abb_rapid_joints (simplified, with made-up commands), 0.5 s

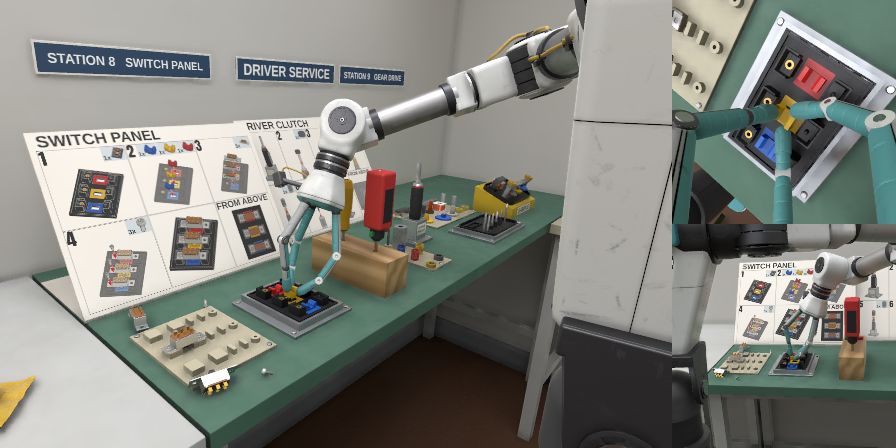R joints 80 68 -102 100 -78 54 -58, 476 -216 40, 5 40 -91, -12 -91 -40, 13, tips 0 -12 199, 12 6 199, -12 6 199. Torso joints 375. Camera 32 340 377, 52 -80 -30, -83 -55 4
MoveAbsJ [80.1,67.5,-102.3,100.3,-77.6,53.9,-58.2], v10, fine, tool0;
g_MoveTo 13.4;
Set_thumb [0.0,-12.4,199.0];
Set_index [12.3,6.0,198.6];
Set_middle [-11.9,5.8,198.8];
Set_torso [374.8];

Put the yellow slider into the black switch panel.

MoveAbsJ [79.3,67.4,-102.4,99.8,-77.5,53.0,-58.9], v20, fine, tool0;
g_MoveTo 0.0;
Set_thumb [0.0,-12.7,198.6];
Set_index [10.1,6.0,198.0];
Set_middle [-9.6,5.8,198.5];
